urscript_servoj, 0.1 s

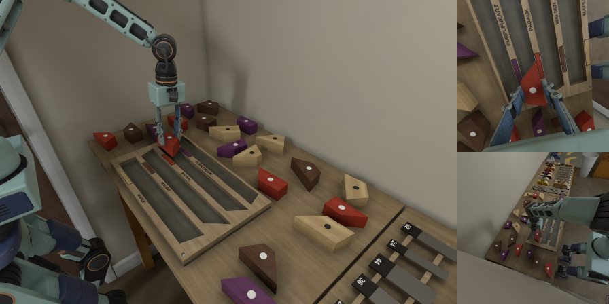R joints -39 43 -49 105 37 57 59, 481 22 78, -11 0 -99, -99 -7 11, 44. Torso joints 382. Base. Camera 216 -713 537, 46 68 -57, 82 -58 -3
servoj([-0.6783, 0.7482, -0.8513, 1.8367, 0.6523, 0.9969, 1.0238])
rq_move(174)
set_torso([0.382])
set_base([0.000, 0.000, 0.0000])

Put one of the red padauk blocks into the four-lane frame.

servoj([-0.6849, 0.7431, -0.8537, 1.8503, 0.6574, 0.9817, 1.0280])
rq_move(191)
